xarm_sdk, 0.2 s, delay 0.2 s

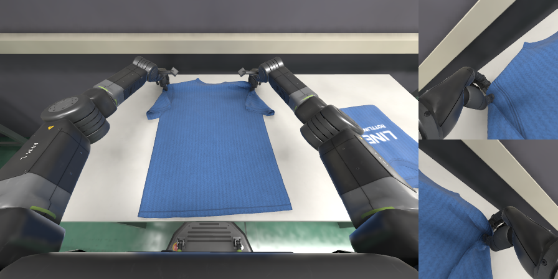R 760 -213 26, 14 0 -99, 99 -1 14, 7, tips 14 39 122, 22 60 126, 4 63 126, -14 62 123, -29 65 110. L 763 221 27, 14 0 -99, -99 1 -14, 7, tips 16 -40 123, 22 -61 126, 5 -61 125, -13 -62 122, -30 -64 111. Base. Head 0 52. Camera 105 0 532, 56 0 -83, 0 -100 0
right.set_servo_cartesian([760.4, -212.5, 26.4, 172.2, 0.1, 89.5])
right.set_gripper_position(66)
right.move_thumb(14.4, 38.7, 122.3)
right.move_index(21.6, 59.6, 125.7)
right.move_middle(3.9, 62.6, 125.9)
right.move_ring(-13.5, 61.8, 122.8)
right.move_little(-29.4, 65.0, 110.5)
left.set_servo_cartesian([762.6, 221.1, 26.9, -172.2, -0.1, -90.5])
left.set_gripper_position(58)
left.move_thumb(15.8, -39.6, 123.3)
left.move_index(21.6, -61.5, 126.1)
left.move_middle(4.9, -60.8, 125.4)
left.move_ring(-13.4, -62.2, 122.3)
left.move_little(-29.5, -64.4, 110.7)
base.move(0.0, 0.0, 0.0)
head.move(0.1, 51.9)

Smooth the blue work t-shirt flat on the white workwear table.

right.set_servo_cartesian([760.5, -212.5, 26.5, 172.1, 0.1, 89.5])
right.set_gripper_position(337)
right.move_thumb(15.0, 19.9, 124.1)
right.move_index(20.9, 73.3, 125.1)
right.move_middle(4.1, 73.6, 124.6)
right.move_ring(-12.5, 72.9, 121.7)
right.move_little(-27.6, 74.9, 109.2)
left.set_servo_cartesian([762.6, 221.2, 27.0, -172.2, -0.1, -90.5])
left.set_gripper_position(328)
left.move_thumb(14.9, -20.3, 124.3)
left.move_index(20.9, -73.2, 125.4)
left.move_middle(4.0, -73.2, 125.1)
left.move_ring(-12.4, -73.1, 121.5)
left.move_little(-27.3, -74.5, 109.3)
base.move(0.1, 0.0, 0.0)
